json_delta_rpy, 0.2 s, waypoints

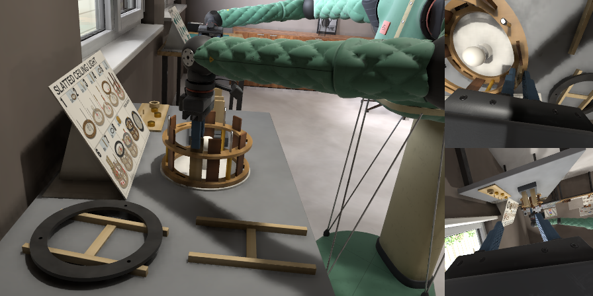R 702 -524 973, 15 89 -42, -99 17 1, 66. L 758 346 884, -1 0 -100, 30 95 0, 16. Camera 791 1214 1259, -10 -91 -41, -99 8 8

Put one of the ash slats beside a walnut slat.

{"right": {"position": {"x": 0.4, "y": 0.2, "z": -0.1}}, "left": {"position": {"x": 0.2, "y": 0.0, "z": -0.5}, "rotation": {"roll": -0.1, "pitch": -0.1, "yaw": 0.0}, "grip": 0.18}}
